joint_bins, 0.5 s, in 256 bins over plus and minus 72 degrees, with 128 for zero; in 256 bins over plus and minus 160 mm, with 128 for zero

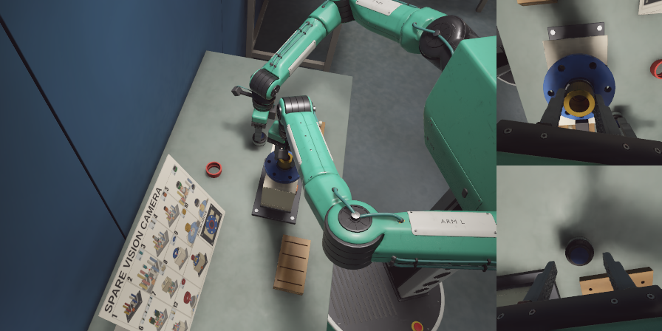R joints 38 70 -62 107 67 -74 -118, 473 -424 75, 1 1 -100, -42 -91 -1, 68. L joints 84 -12 -101 81 -95 79 145, 452 -219 183, 0 0 -100, 77 -64 0, 41. Torso joints 801. Base. Camera 724 383 1115, -14 -54 -83, -98 21 3

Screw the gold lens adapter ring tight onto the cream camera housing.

128 128 128 128 128 128 128 158 128 127 126 127 129 127 77 72 128 128 128 128
